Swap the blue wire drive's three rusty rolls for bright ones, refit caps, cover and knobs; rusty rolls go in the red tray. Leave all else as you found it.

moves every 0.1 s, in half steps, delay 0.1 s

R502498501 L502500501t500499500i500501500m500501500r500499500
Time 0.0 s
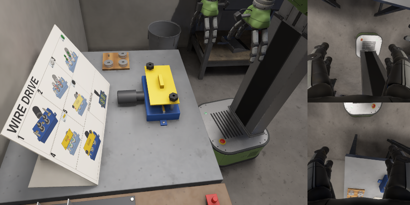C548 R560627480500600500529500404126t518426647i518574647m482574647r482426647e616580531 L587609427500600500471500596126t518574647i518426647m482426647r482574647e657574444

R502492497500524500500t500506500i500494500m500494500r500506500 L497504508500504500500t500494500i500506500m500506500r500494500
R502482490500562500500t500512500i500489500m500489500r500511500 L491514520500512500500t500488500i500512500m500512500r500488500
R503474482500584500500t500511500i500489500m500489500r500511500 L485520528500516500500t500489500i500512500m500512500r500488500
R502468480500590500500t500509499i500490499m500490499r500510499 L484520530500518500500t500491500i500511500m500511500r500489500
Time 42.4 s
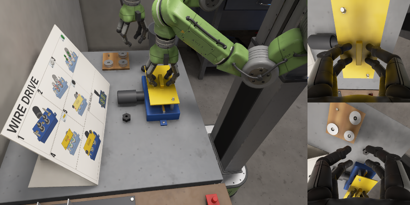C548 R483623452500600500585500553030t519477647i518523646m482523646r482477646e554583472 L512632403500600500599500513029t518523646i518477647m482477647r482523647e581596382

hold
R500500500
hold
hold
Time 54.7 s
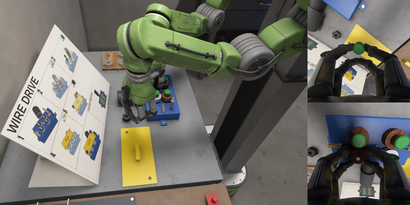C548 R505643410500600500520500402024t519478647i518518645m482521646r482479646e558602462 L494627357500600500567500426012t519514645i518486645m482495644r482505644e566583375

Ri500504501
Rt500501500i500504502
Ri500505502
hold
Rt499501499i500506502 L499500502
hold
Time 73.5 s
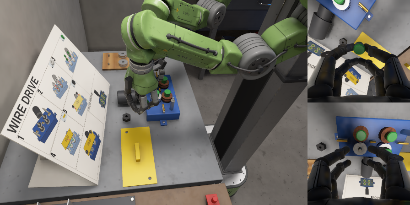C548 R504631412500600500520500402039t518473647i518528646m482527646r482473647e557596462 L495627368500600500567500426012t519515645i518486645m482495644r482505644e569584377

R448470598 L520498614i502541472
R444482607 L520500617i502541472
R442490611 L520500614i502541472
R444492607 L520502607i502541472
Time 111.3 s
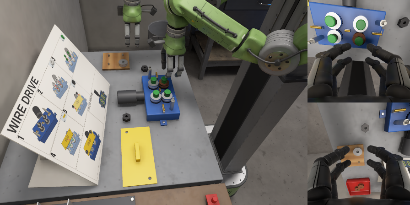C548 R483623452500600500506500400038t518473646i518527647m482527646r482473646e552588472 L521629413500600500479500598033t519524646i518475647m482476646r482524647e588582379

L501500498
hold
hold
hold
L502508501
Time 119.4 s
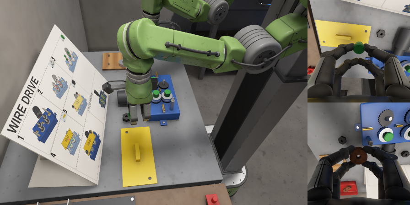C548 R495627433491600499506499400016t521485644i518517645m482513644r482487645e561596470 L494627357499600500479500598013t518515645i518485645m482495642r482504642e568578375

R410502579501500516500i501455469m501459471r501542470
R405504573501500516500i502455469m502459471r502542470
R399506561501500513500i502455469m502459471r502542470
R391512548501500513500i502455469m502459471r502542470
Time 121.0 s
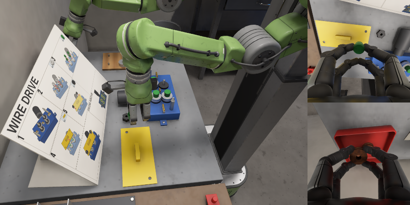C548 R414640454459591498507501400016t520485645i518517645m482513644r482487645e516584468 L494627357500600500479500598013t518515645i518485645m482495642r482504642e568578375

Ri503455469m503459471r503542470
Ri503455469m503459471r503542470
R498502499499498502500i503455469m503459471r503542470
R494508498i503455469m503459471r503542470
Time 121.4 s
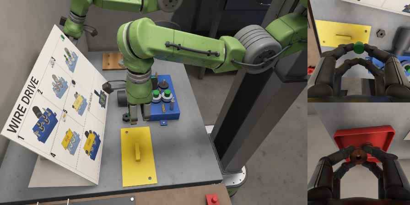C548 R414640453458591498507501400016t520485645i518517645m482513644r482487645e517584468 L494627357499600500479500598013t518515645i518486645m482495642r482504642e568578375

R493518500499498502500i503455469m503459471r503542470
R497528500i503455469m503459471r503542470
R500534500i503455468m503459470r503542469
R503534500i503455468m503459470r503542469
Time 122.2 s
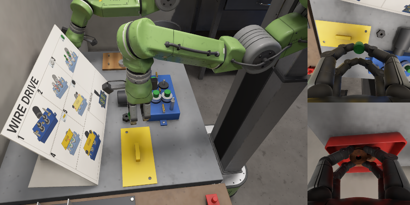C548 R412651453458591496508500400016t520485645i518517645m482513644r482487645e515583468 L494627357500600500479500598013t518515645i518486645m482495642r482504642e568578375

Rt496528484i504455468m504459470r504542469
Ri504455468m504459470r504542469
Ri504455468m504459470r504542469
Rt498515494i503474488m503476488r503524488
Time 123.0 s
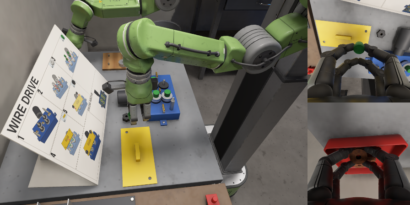C548 R412652453458591496509500400020t521483645i518519646m482515645r482484646e514583468 L494627357499600500479500598013t518515645i518486645m482495642r482504642e568578375

Rt499497500i500501500m500502500r500499500
Rt499493501i500505500m500507501r500492500
Rt498492502i500506501m500510502r500490501
Rt498491502i500507501r500490501
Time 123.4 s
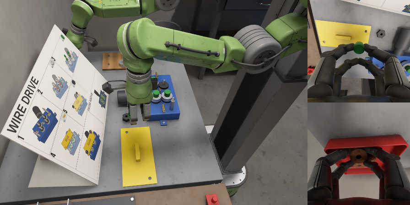C548 R412652453458591496509500400027t520478645i518522646m482519645r482480646e514583468 L494627357499600500479500598013t518515645i518486645m482495642r482504642e568578375

Rt498493502m500504501r500496501
R504492501t498495501i500504501r500500501
R509478501500502500500t499501499i500498499m500497499r500504499
R519460501t500510498i500487497m500488497r500512497
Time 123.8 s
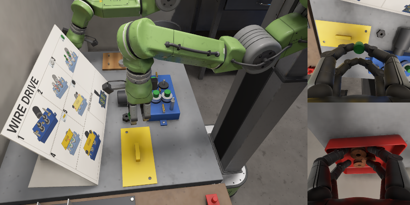C548 R413651453458591496509500400041t518470647i518527647m482525647r482474647e515583468 L494627357500600500479500598013t518515645i518486645m482495642r482504642e568578375

R530448502t501517495i500478493m500479493r500520493
R550446501501500496500t501500500i500500501m500501500r500499500
R578452501502498487500t500495502i500509503m500510503r500491503
R598466500502498480500t500492503
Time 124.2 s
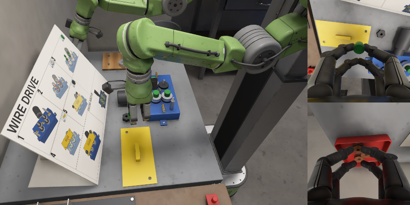C548 R421640453460591497508500400019t518480645i518515644m482514644r482485644e521588468 L494627357500600500479500598013t518515645i518486645m482495642r482504642e568578375

R608486500503498475500
R612498501504498473500
R613502499504498473500
R612506498501498474500i500501500
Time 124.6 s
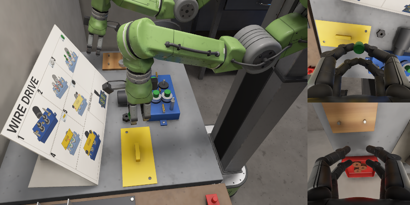C548 R445637453475597498510501401033t518475647i518524647m482524647r482476647e533594469 L494627357500600500479500598013t518515645i518486645m482495642r482504642e568578375

R610512499501498474500
R599516499504498473500
R579520499504498473500
R552516500502498480500
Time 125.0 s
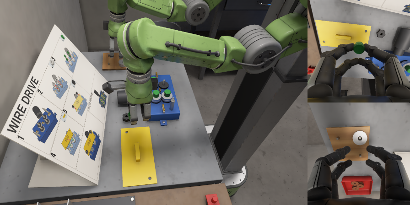C548 R468640453493600500512500401034t518475647i518525647m482524647r482476647e544597470 L494627357500600500479500598013t518515645i518486645m482495642r482504642e568578375

R523508499501498488500
Lt500472486i500544468
hold
hold
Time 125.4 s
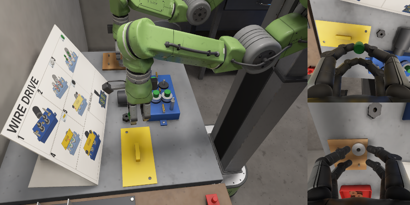C548 R472642452500600500513500401034t518475647i518525647m482524647r482476647e545597471 L494627357500600500479500598013t518515646i518486645m482495642r482504642e568578375

R502506501
R500516500
R499524502 Lt500470484i500542469
R502528501
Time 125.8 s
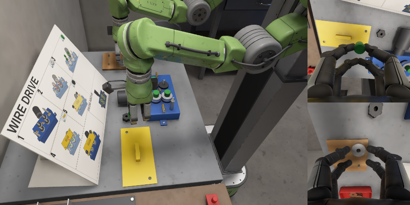C548 R472644452500600500513500401034t518475647i518525647m482524647r482476647e545597470 L494627357499600500479500598013t518516646i518487645m482495642r482504642e568578375

R502528501
R502526501
R502522501
R502516501
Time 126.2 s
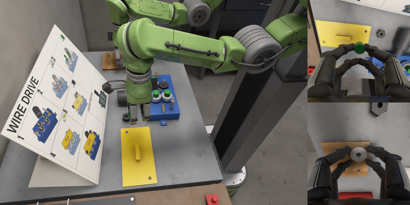C548 R472651452500600500513500401034t518475647i518525647m482524647r482476647e546599471 L494627357500600500479500598013t518516646i518487645m482495642r482504642e568578375

R504508501
hold
Rr500499500
hold
Rt500503500i500497500m500497500r500503500
R502502501t500509500i500491500m500491500r500509500
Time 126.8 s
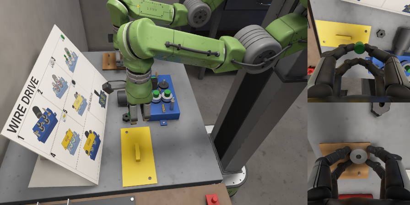C548 R472652452500600500513500401034t518475647i518525647m482524647r482475647e546599471 L494627357499600500479500598013t518516646i518487645m482495642r482504642e568578375

Rt500505500i500497500m500497500r500503500
R502504501t500510496i500485495m500485495r500515495
Rt500522489i500468484m500469484r500531484
Rt500533481i500454470m500456471r500543471
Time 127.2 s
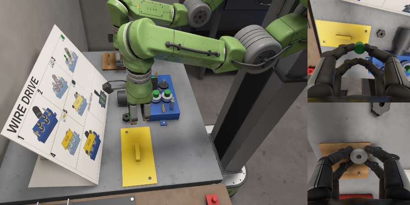C548 R472652452500600500513500401024t518481647i518520646m482518646r482482646e546599471 L494627357499600500479500598013t518516646i518487645m482495642r482504642e568578375

Rt500533481i500454470r500540473
Ri500455470m500461474
Rt498531482i500455471
hold
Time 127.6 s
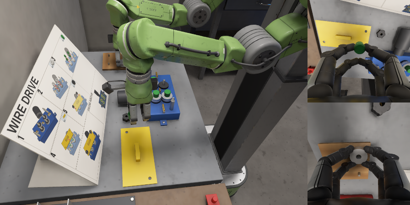C548 R472653452500600500513500401019t521484645i518518645m482512644r482487644e546599471 L494627357500600500479500598013t518516646i518487645m482495642r482504642e568578375

R502498501
R502486501
R503472500
R504456498
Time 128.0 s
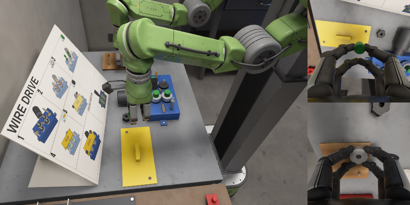C548 R472651453500600500513500401018t521484645i518518645m482512644r482487644e546599471 L494627357500600500479500598013t518516646i518487645m482495642r482504642e568578375

R509442494
R525428478500502500500
R546422459
R562428443500504500500
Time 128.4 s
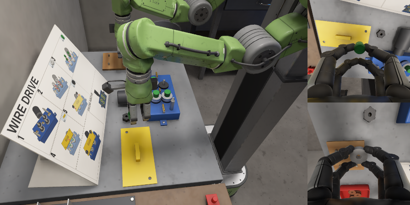C548 R476638449500600500512500401018t521484645i518518645m482512644r482487644e547597470 L494627357500600500479500598013t518516646i518487645m482495642r482504642e568578375

R572442433
R579462426500504497500
R583480424500504497500i501455470m501463474r501538474
R586492423500504497500t497530483i501455470m501463475r501538474
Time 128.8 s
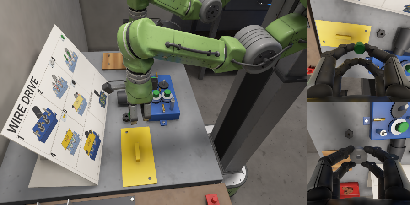C548 R491627435499600500509500400018t521484645i518518645m482512644r482487644e554593468 L494627357500600500479500598013t518516646i518487645m482495642r482504642e568578375

R587498422500504497500i501455470m501463475r501538474 Li499542470
R586500423498504499500i501455470m501463475r501538474
R582504428498504499500i501455470m502463474r502538474
R560520447i502455470m502463474r502538474
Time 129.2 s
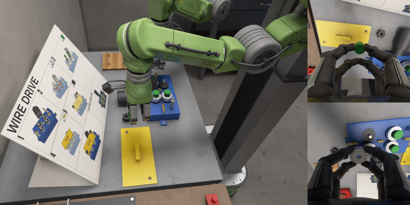C548 R509627418499600500506500400019t520484645i518518645m482512644r482487644e562593467 L494627357500600500479500598013t518516646i518487645m482495642r482504642e568578375

R535534471i502455470m502463475r502538474
R515524489i502455470m502463475r502538474
Ri502455470m502463475r502538474
R503498500i502455470m502463475r502538474
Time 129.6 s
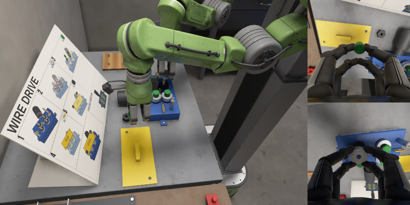C548 R516632412500600500505500400019t520484645i518518645m482512644r482487644e564597466 L494627357500600500479500598013t518516646i518487645m482495642r482504642e568578375

Ri502455470m502463475r502538474
Ri502455470m502463475r502538474
Ri502455470m502463475r502538474
R500502503i502455470m502463475r502538475
R499510502i502455470m502463475r502538475
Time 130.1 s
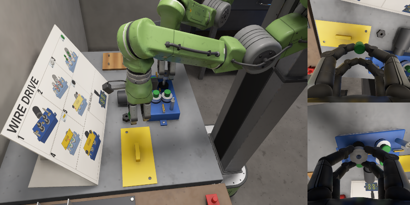C548 R516632412500600500505500400019t520484645i518518645m482512644r482487644e564597466 L494627357499600500479500598013t518516646i518487645m482495642r482504642e568578375

R499516502i502455470m502463475r502538475
R500518503i502455470m502463475r502538475
R502516501i502455470m503463475r503538475e502504504
R502516501i502455469m503463474r503538474e504502505
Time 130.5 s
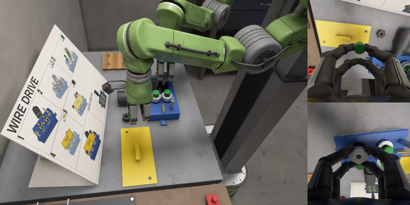C548 R515636412500600500505500400019t520484645i518518645m482512644r482487644e564599466 L494627357500600500479500598013t518516646i518487645m482495642r482504642e568578375

R503518502i503455469m503463474r503538474
R503518502i503455469m503463474r503538474
R502514501t497530483i503455470m503463475r503538474
R502512501i503455470m503463475r503538474
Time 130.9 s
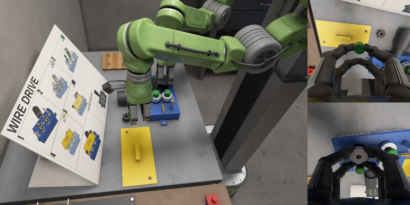C548 R515640412500600500505500400019t520484645i518518645m482512644r482487644e564600467 L494627357499600500479500598013t518516646i518487645m482495642r482504642e568578375

R502510501i503455469m503463475r503538474 Lt500470483i499542470
Ri503455469m503463475r503538474 Li499542470
R502510501i503455469m503463475r503538474 Li499542470
Ri503455470m503463476r503538474 Li499542470
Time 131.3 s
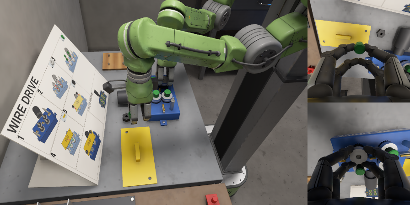C548 R515640412499600499505499400019t520483645i518518645m482512644r482487644e564600467 L494627357499600500479500598013t518516646i518487645m482495642r482504642e568578375

Ri503455470m503464476r503538474 Li499542470
Rt498517493i502474488m502480490r502522489 Li499542470
Rt500499500i500499500m500499500r500501500 Li499542470
Ri500501500m500501500r500499500 Li499542470
Rt500500499i500501500m500502501r500499500 Li499542470
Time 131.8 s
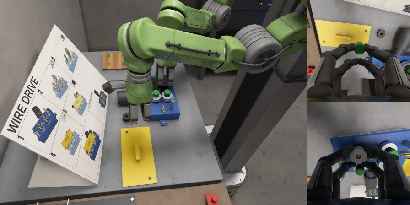C548 R515640412499600499505499400021t520481645i518518645m482512643r482486644e565600467 L494627357499600500479500598013t518516646i518486645m482495642r482504642e568578375

R502508504501498498500t500500499i500501500m500503501r500500499 Li499542470
Rt499500499i500502500m500505502r500499500 Li499542470
Rt499495500i500506500m500514503r500492501 Li499542470
Rt498493501i500508501m500518505r500489502 Li499542470
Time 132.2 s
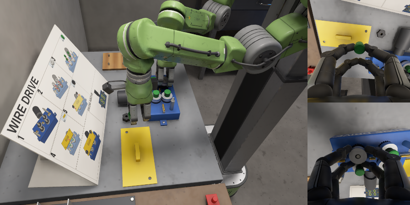C548 R515641412499600499506499400026t521479645i518521645m482512642r482483644e565601467 L494627357499600500479500598013t518516646i518486645m482495642r482504642e568578375

Rt498492501i500506501m500521505 Li499542470
Rt499498501i500502501m500522506r500495501 Li499542470
R503498500m500523506 Li499542470
R503484500 Li499542470
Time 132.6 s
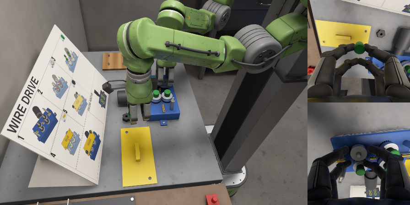C548 R515640412499600499506499400041t518471646i518528646m482520643r482473646e565600467 L494627357499600500479500598013t518516646i518486645m482495642r482504642e568578375

R501464498m500504501 L505498506i499542471
R502454501m500495499 L511498520i498542471
R494450515500490500500m500491499 L517498531i498542471
R476448537500472500500m500493499 L522498542i498542470
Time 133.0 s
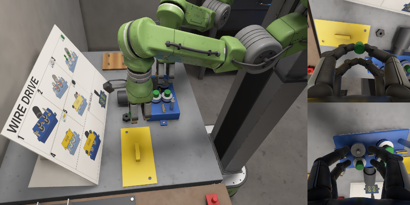C548 R515634412500600499506499400038t519473646i518527646m482534648r482473646e564598466 L494627359500600500479500598013t518516646i518486645m482495642r482504642e569578376

R460458553501446498500 L531498561i498542470
R451476563502420501500 L539500581i498542471
R447490568502406501500 L545500595i498542471
R446494570502400501500 L549500601i498542471
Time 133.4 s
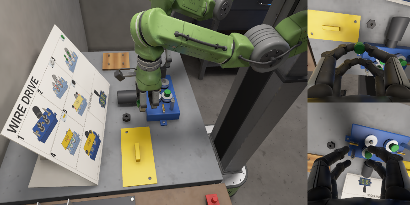C548 R507626422500600499544499410038t519473646i518527646m482528647r482473646e563590468 L501627372499600500479500598013t518516646i518486645m482495642r482504642e577579379

R446494570502400501500 L551500604i498542471
R447492568500400503500 L551500604i498542471
R448492566500400503500 L550500603i498542471
R448494566502400501500 L549500601i498542471
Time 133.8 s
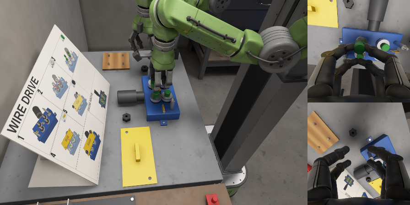C548 R495625437501600499593499464038t519473646i518527646m482528647r482473647e561584471 L511627394499600499479501598013t518516646i518486645m482495642r482504642e586581380

R453494560502398501500 L543508584i498542471
R460494550500398503500 L530524558i498542471
R474496533500422503500 L515524530i498542471
R490496515500464503500 L506512512i498542471
